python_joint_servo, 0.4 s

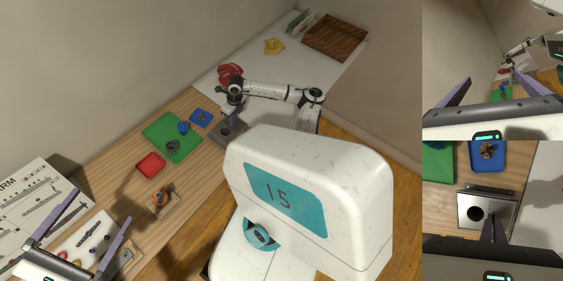R joints 70 87 -72 107 -90 93 31, 353 -467 77, -8 0 -100, -19 -98 2, 5. L joints 44 51 -2 108 -50 73 -51, 420 163 435, 15 -99 -7, -94 -12 -33, 128. Torso joints 373. Base. Camera 155 143 961, 23 -46 -86, -86 -51 4
right.servo_j([1.224, 1.519, -1.250, 1.867, -1.569, 1.627, 0.538])
right.gripper.move(0.005)
left.servo_j([0.776, 0.898, -0.038, 1.891, -0.876, 1.272, -0.898])
left.gripper.move(0.128)
torso.move(0.373)
base.move(0.000, 0.000, 0.000)

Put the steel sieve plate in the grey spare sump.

right.servo_j([1.217, 1.501, -1.254, 1.825, -1.553, 1.634, 0.513])
right.gripper.move(0.000)
